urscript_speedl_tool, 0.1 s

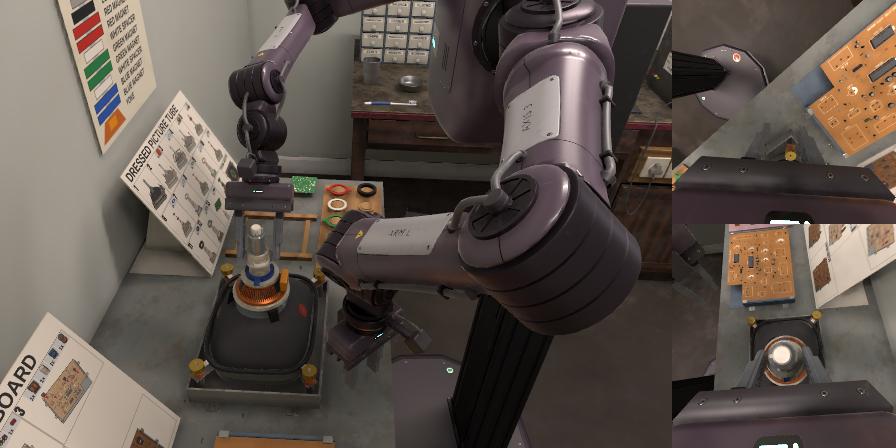R -121 596 681, -3 84 -54, -100 0 4, 51. L 55 674 494, 0 100 0, -74 0 -67, 38. Base. Camera 834, 1 61 79, 100 -2 0

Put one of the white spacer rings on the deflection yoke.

speedl(in_tool([-0.032, -0.001, 0.052, 0.00, 0.00, 0.00]), a=5) # right
rq_move(157) # right
speedl(in_tool([0.002, 0.003, 0.001, 0.00, 0.00, 0.00]), a=5) # left
rq_move(167) # left
set_base([0.000, 0.000, 0.00])
